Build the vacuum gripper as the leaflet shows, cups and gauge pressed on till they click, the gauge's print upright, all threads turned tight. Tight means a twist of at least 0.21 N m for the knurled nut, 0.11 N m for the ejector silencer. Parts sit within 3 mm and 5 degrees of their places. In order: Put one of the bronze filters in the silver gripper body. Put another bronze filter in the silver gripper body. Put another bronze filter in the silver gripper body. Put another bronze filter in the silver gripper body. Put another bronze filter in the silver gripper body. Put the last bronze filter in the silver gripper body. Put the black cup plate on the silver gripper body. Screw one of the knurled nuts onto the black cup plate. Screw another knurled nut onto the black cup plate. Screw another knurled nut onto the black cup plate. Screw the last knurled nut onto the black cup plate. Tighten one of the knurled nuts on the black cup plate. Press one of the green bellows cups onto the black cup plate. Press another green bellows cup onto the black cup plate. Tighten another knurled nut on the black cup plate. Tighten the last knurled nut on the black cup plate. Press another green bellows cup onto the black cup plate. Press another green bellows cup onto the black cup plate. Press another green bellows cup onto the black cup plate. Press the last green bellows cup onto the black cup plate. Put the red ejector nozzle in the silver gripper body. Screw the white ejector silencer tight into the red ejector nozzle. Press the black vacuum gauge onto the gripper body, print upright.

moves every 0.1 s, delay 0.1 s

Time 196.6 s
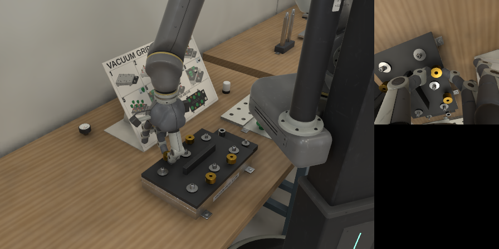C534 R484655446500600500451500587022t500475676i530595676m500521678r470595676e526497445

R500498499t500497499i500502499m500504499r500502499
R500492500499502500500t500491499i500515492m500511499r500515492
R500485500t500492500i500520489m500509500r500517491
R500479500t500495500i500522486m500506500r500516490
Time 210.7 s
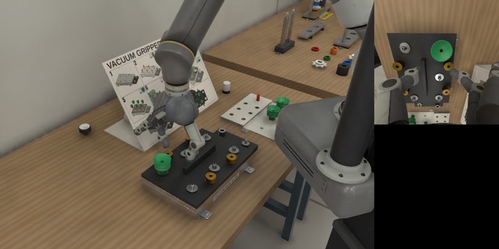C534 R493647442499600501424499565064t500455676i530624657m500542678r470623658e544493428

R550500538500499499500
R550499536i500500499
R551499535500499499500
R552500534500499499500i500501499
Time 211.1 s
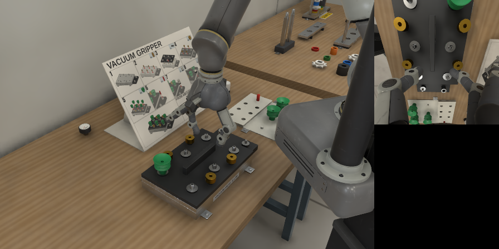C534 R515646459499600500423499564064t500455676i530624658m500542678r470624657e556490437

R552500533500499499500
R553500531500499499500
R554500530
R554500529501499499500
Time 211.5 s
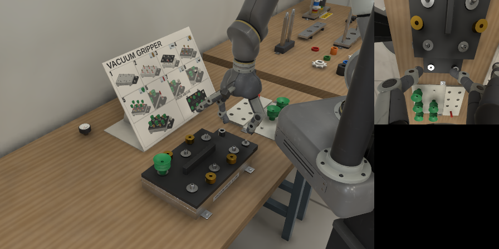C534 R539646473500600499422500562064t500455676i530625656m500542678r470624657e569488444

R554501528
R554503526500499499500
R549506522
R540509518
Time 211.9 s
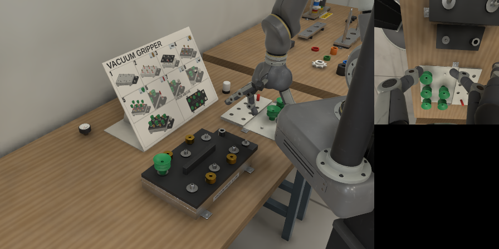C534 R563647485500600500421500561064t500455676i530625657m500542678r470624657e582487450

R528512513500499499500
R518512508
R509507504
R503502501
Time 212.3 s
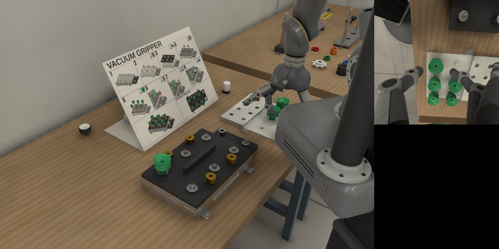C534 R577652491500600499420501560064t500455676i530625657m500542678r470624657e588491458

hold
hold
R499510501501500500500t500504500m500496500
R498521501t500505500m500495500
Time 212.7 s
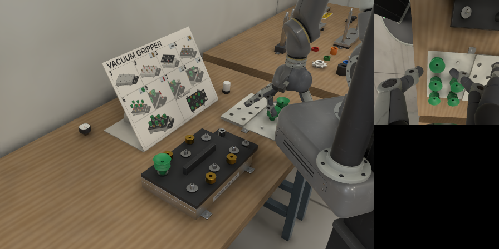C534 R577652492501600499420501560064t500455676i530625657m500542678r470624657e588491458

R498524501t500505500m500495500
R499520501t500505500m500495500
R500516499t500506500m500495500
R500513499m500495500
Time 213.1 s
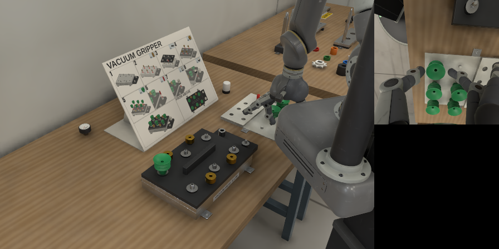C534 R577662492501600500420501560054t500460676i530625657m500538678r470624657e584497467

R500507500t500506500m500495500
R500502501t500506500m500495500
Rt500506500m500495500
Rt500501500m500495500
